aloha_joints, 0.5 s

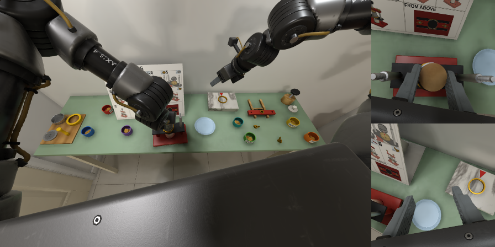R joints 120 50 -118 128 -55 -12 -40, 530 -256 277, 48 23 -85, 42 -91 0, 59. L joints 111 -8 -119 127 -65 -29 27, 444 5 177, 50 -14 -86, -27 -96 0, 38. Torso joints 768. Base. Camera 117 -15 649, 51 -11 -85, -21 -98 0
[1.945, -0.139, -2.082, 2.210, -1.139, -0.499, 0.469, 0.35, 2.101, 0.865, -2.054, 2.228, -0.957, -0.207, -0.691, 0.53, 0.768, 0.000, 0.000, 0.000]

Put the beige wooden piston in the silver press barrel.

[1.940, -0.137, -2.085, 2.208, -1.139, -0.505, 0.466, 0.48, 2.101, 0.865, -2.054, 2.227, -0.957, -0.207, -0.691, 0.53, 0.768, 0.000, 0.000, 0.000]
